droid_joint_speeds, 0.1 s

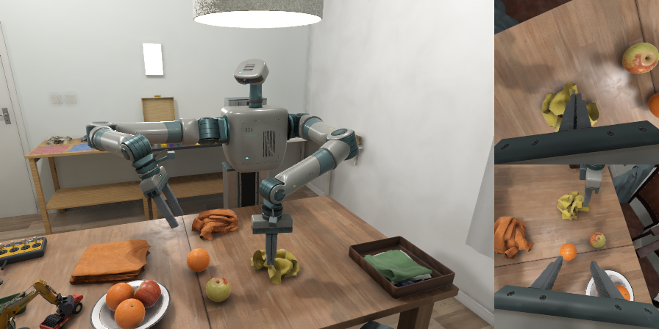R joints 117 82 -112 112 112 -76 -45, 498 -424 231, 11 39 -91, 96 -28 0, 69. L joints 93 -4 -109 76 98 -71 66, 600 -129 75, 0 0 -100, -20 -98 0, 2. Torso joints 658. Base. Camera 1414 -464 712, -91 28 -32, 29 96 0

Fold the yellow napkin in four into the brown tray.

[-0.07, -0.06, -0.02, -0.13, 0.20, 0.06, -0.24, 0.46, 0.23, 0.18, 0.07, 0.40, 0.09, -0.07, -0.04, 1.00, -0.003, 0.000, 0.000, 0.00]
